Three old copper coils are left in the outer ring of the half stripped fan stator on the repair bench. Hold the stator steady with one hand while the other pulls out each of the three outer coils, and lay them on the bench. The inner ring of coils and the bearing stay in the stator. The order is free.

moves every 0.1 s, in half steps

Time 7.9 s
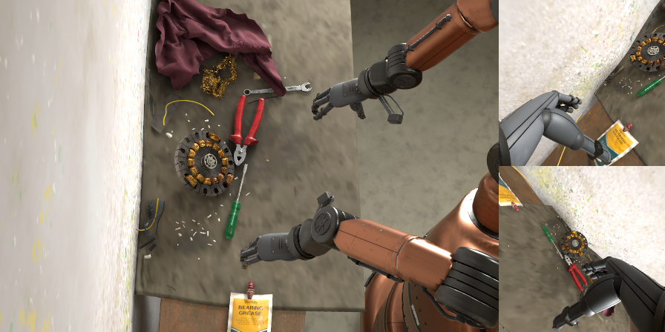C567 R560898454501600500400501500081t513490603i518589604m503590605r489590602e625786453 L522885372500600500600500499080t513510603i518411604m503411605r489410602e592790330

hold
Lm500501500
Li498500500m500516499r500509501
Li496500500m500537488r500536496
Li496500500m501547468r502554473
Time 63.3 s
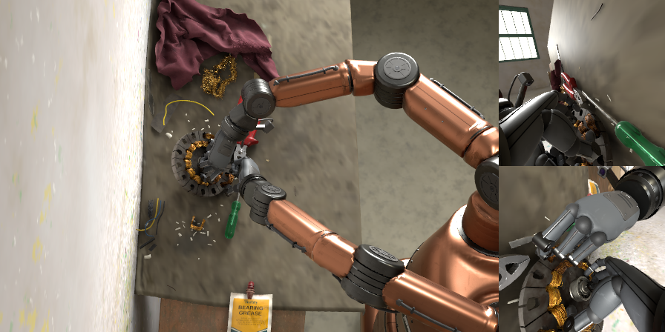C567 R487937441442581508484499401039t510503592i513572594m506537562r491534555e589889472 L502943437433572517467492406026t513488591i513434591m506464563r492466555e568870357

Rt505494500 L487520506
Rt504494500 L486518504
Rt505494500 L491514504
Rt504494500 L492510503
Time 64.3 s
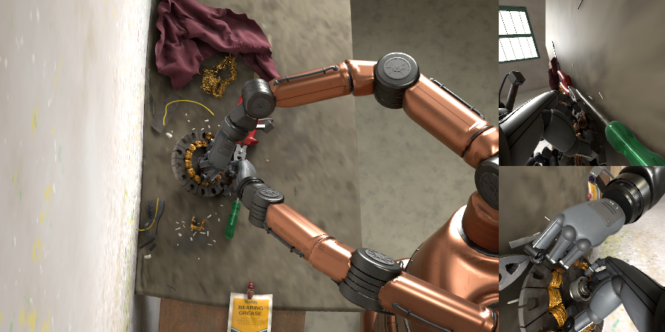C567 R487937441442581508484499401039t510503592i512571594m506537562r491534555e589889472 L499946438432571518468493406022t513485590i514437591m506464563r492466555e567876357

Rt506494500 Li501505500
Rt504494500 Li501505500
Rt506494500 Lt501498500i501505500
Rt504494500i503506501 Lt501497500i500505500
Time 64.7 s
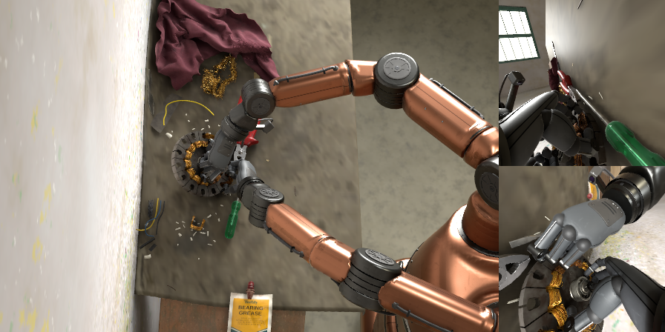C567 R486937441442581508484499401039t510503592i512571594m506537562r491534555e589889472 L499946438432571518468493406017t513483590i515443591m506464563r492466555e567876357

Rt506494500 Lt501496500i500505500
Rt504494500 Lt500499500i500501500
Rt506494500 Lt500497499i500503498m500500499r500500499
Rt504494500 Lt500495498i501505497m500500497r500500497
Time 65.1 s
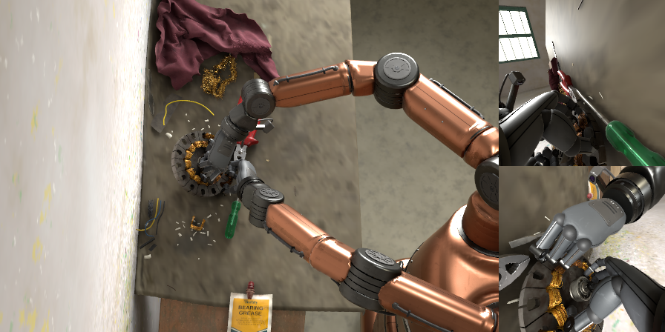C567 R486937441442581509484499401039t510503592i513571594m506537562r491534555e589889472 L499946437432571518468493406015t514482591i514444592m506464562r492466555e567876357

Rt506494500 Lt500494498i501506497
Rt504494500 Lm500500497
Rt506494500 Lm500500497r500500498
Rt504494500 Lr500500498
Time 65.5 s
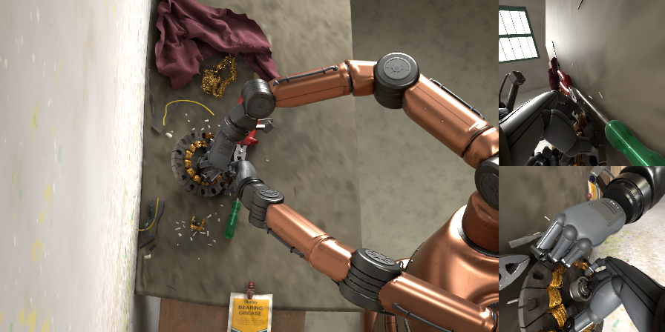C567 R486937441442581509484499401039t510503592i513571594m506537562r491534555e589889472 L499946437432571518468493406014t514481591i514444591m506464558r492466552e567875357

Rt506494500 Lm500500497r500500498
Rt504494500
Rt506494500 L498504501m500500497r500499498
Rt504494500 L500502500
Rt506494500 L500500500
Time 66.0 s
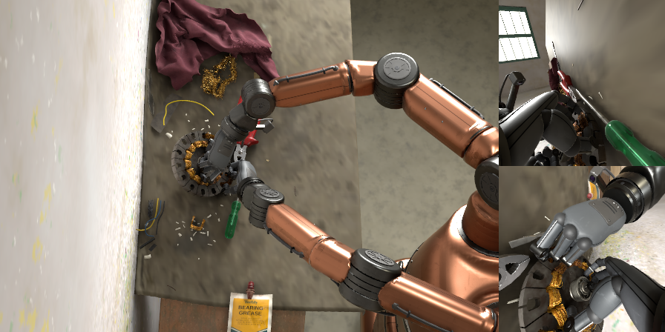C567 R486937441442581508484499401039t510503592i513571594m506537562r491534555e589889472 L500946437432571518468493406014t513481591i514444591m506463555r492465549e567875357

Rt504494500 L503496501m500499498r500499498
Rt506494500 L503494501
Rt504494500 L503494501
Rt506494500 L503498501t501493497i501508498
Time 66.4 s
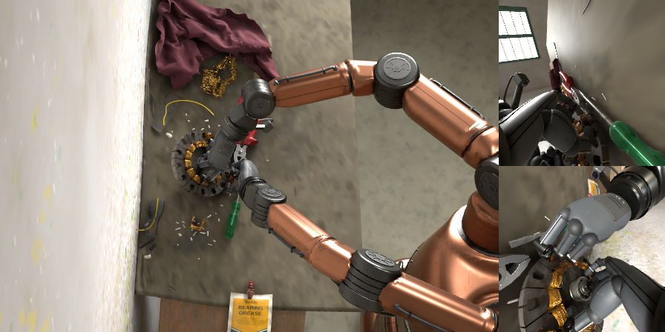C567 R486937441442581508484499401039t510503592i513571594m506537562r491534555e589889472 L501945437432571518467493406013t514480591i514445591m506463553r491464547e567873356

Rt504494500 L502496499
Rt506494501
Rt504494501 L497500499
Rt506494501
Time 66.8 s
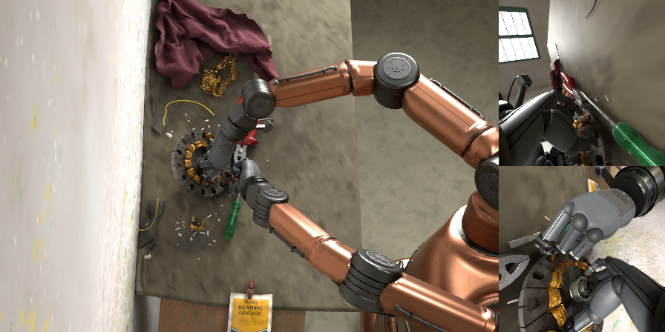C567 R486937441442581509484499401039t510503592i513571594m506537562r491534555e589889472 L502943437432571518467493406013t514479591i514444593m506463553r491464547e567871355

Rt504494500
Rt506494500
Rt504494500i502507502 L498502501
Rt506494501 L500500500
Rt504494501 L503496501
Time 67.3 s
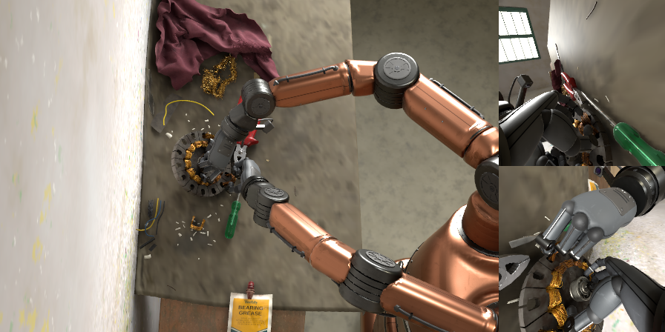C567 R486937441442581509484499401039t510503592i513572594m506537562r491534555e589889472 L502943437432571518468493406012t514479591i514444593m506463553r491464547e567871355

Rt506494500 L504494499
Rt504494500 L504490499
Rt506494500 L506490498
Rt504494500 L509488499499500496500t499495497
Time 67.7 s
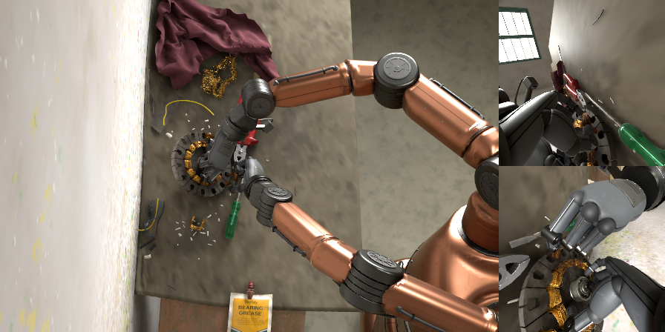C567 R486937441442581508484499401039t510503592i512572594m506537562r491534555e589889472 L504941436432571518468493406012t514479591i514444593m506463553r491464547e566867353

Rt506494500 L518486498497498485500
Rt504494500 L524488501495498474500
Rt506494501i503506501 L527490504496498472500
Rt504494501 L523496506495498470500
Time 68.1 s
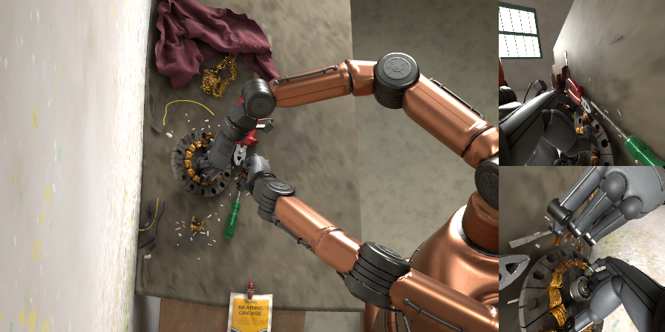C567 R486937441442581508484499401039t510503592i513572594m506537562r491534555e589889472 L510938436443580516468495405012t514478591i514444593m506463553r491464547e569861356

Rt506494501 L520502508495500470500
Rt504494501 L518516509496500472500
Rt506494500 L513530506497498473500t501495499i501505498
Rt504494500 L508540502496498479500t501500502i500501502m500501507r500502506
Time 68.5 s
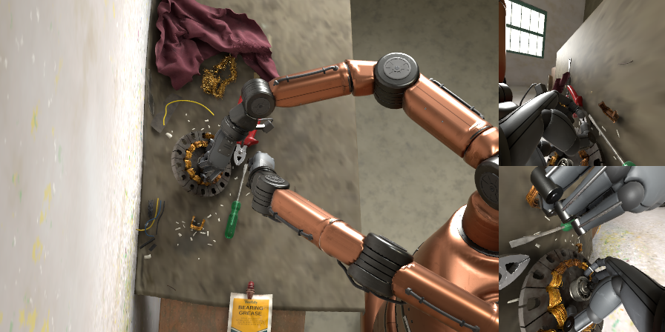C567 R486937441442581508484499401039t510503592i513572594m506537562r491534555e589889472 L515941437460591513468499405003t514473588i516453589m506463553r491464547e570864361

Rt506494500 L503534501498500489500t501499503i500502503m500501510r500502508
Rt504494500 L501518502t500498502i500502502
Rt506494500 Lt500496500i500504500
R496530505t504494500i502506500 L496502501t500495500
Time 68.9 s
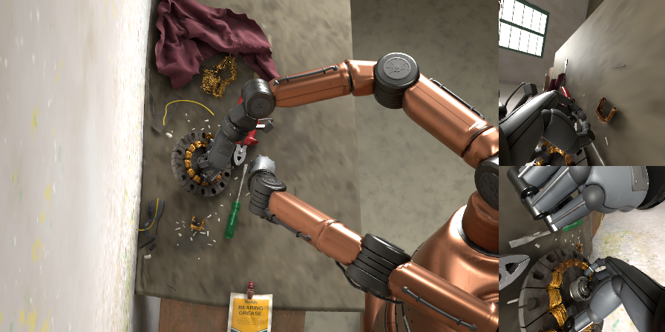C567 R486937441442581509484499401039t510503592i513572594m506537562r491534555e589889472 L516945437464593512468500405000t514471591i516455592m506464562r492466555e570868362

Rt506494500 L497504502t500505500i499491500r500500501
Rt504494501 Lt499512501i498483500
Rt506494500
Rt504494501i502506502
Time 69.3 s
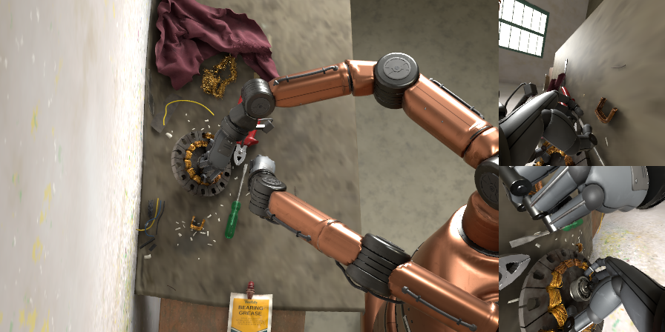C567 R486937441442581509484499401039t510503592i513572593m506537562r491534555e589889472 L516945437464593512468500405013t514479591i514442592m506464563r492466556e570868362

Rt506494501 Lt500503499
Rt504494500m499500501
Rt506494500 L493498500501500502500t500506500i499494500
Rt504494500 L480484499501502512500t499510502i499489502
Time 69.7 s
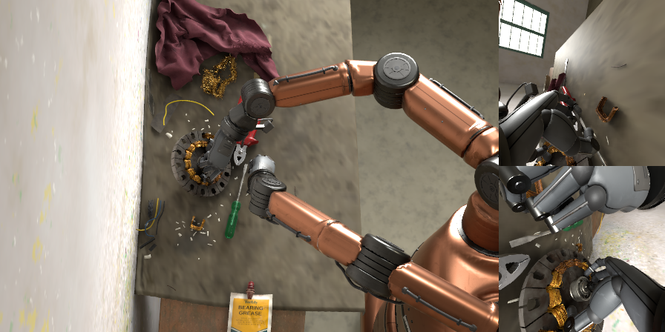C567 R486937441442581508484499401038t510503592i513572593m505536562r491534555e589889472 L515944437463592512468500405022t514484591i513437592m506464563r492466556e570868362

Rt506494501i503506502 L470476498502502521500t499510502
Rt504494501m501500500 L488482501503502529500
Rt506494500 L502494499503502534500
Rt504494500 L483502499503504534500
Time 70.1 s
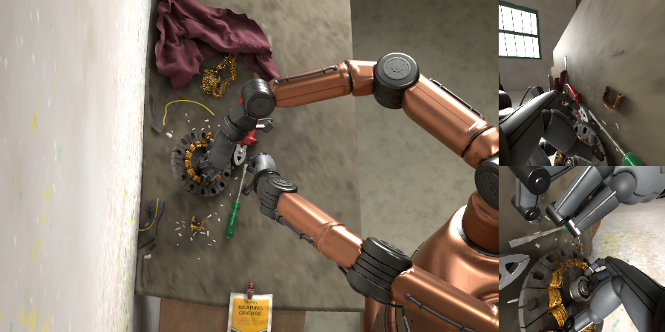C567 R486937441442581508484499401038t510503592i513572594m505536562r491534555e589889472 L512940437444581515467494406033t513492592i513429593m506464563r492466556e569861358

Rt506494500 L450508500503504529500
R496530505t504494500 L440514504501502523500
Rt506494500 L447520504501500516500
Rt504494500 L464522504501500509500
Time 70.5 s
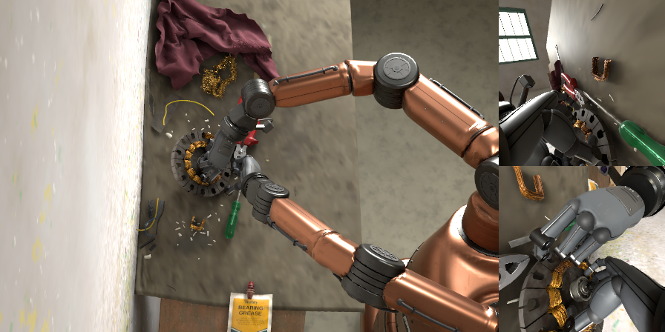C567 R486937441442581508484499401038t509503592i513571594m506536562r491534555e589889472 L501942437432571516467490406034t513492592i513429593m506464563r492466556e568869357

Rt506494500 L476524504
Rt504494501i502506501 L486520504
Rt506494501 L491516504
Rt504494501 L491516504
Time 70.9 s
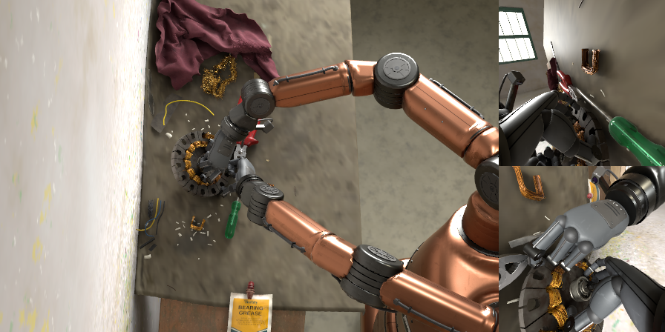C567 R486937441442581508484499401039t509503592i513571594m506536562r491534555e589889472 L499945438431571517467490406034t513492592i513429593m506464563r492466556e568875359

Rt506494500 L492516503
R496532505t504494500 Lt501501501
Rt506494500 Li500499501
Rt504494500
Rt506494501 Li500498502
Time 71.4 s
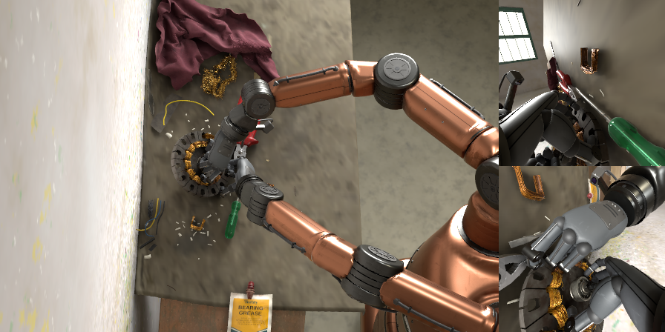C567 R486937441441581509484499401038t509503592i512571594m506536562r491534555e589890472 L499946438431570517467490406033t513493592i513430593m506464563r492466556e568876359

R497504502499500498500t505494501 Lt502501501
R504500502501500497500t506494501
R513494501t504494500i502505500 Li500497502
R522480500t505495499 L493514497
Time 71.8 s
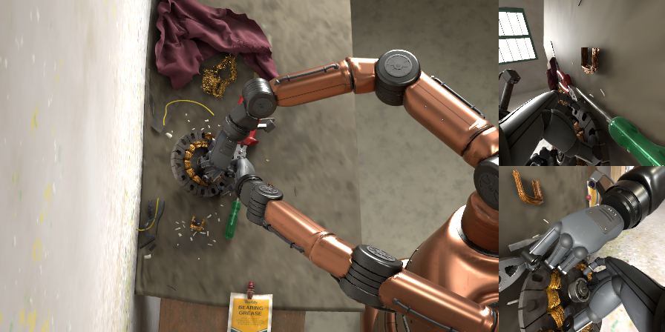C567 R487936440442581509484499401041t511502593i514574595m506536562r491534555e590888473 L499946438431571517467490406034t513493593i513430593m506464563r492466556e568876359

R522468500497502499500t503507498i499496497 Li500496502
R512476504487512499500t502514498i498492497
R506488508480522499500t500513498i498492498 L494514499i499496502
R504496514478526500500i500494499 Li499496502
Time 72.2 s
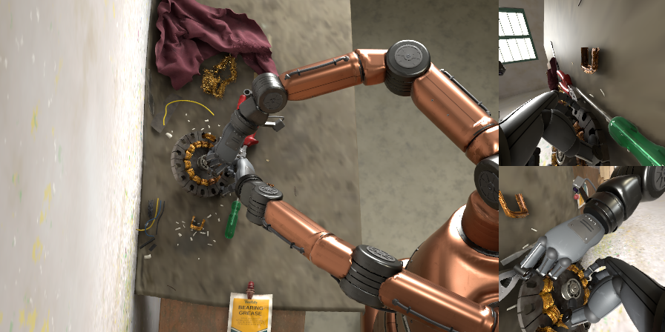C567 R491931442444582507473490404028t513512591i513568592m506536562r491534555e595885477 L499946438431571517467490406034t513493593i513430593m506464563r492466556e568876359

R503496515477526501500 Li499495502
R502498518476528499500t500503499
R502498518476528499500t501508498i501494498m500500498r500500498 Li499495503
R502498521477528501500t500502500i500497500m500500499r501500500 Li499494503
